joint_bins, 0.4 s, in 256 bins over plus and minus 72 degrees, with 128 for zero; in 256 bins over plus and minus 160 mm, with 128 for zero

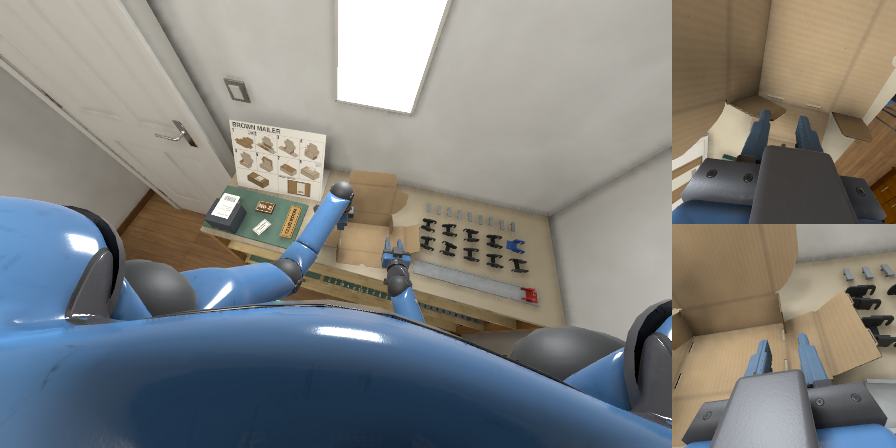R joints -15 -22 95 -47 -16 51, 459 -164 926, 89 2 -46, 3 -100 1, 36. L joints -21 17 77 0 -91 -66, 514 52 931, 4 0 -100, -100 -6 -3, 36. Torso joints 845. Base. Head 9 63. Camera 88 9 1751, 45 7 -89, 15 -99 0

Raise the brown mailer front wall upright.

127 123 125 71 136 186 99 128 128 129 128 128 128 97 128 128 128 128 128 128
